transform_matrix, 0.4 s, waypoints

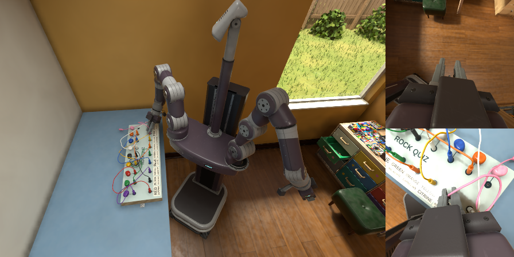R 28 -446 79, 58 -6 -81, -10 -99 0, 11. L 111 532 280, -30 54 -78, 87 50 1, 25. Base. Camera 712 248 1043, -63 -32 -70, -50 87 5
right matrix: 0.806 -0.101 0.583 0.028 -0.081 -0.995 -0.061 -0.446 0.586 0.002 -0.810 0.079; gripper: 0.011
left matrix: -0.399 0.866 -0.301 0.111 0.675 0.499 0.543 0.532 0.621 0.014 -0.784 0.280; gripper: 0.025
base: 0.000 0.000 0.000

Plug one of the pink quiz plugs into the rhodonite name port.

right matrix: 0.811 -0.105 0.576 0.028 -0.082 -0.994 -0.066 -0.446 0.579 0.006 -0.815 0.065; gripper: 0.000
left matrix: -0.398 0.867 -0.301 0.110 0.674 0.499 0.545 0.531 0.623 0.014 -0.782 0.281
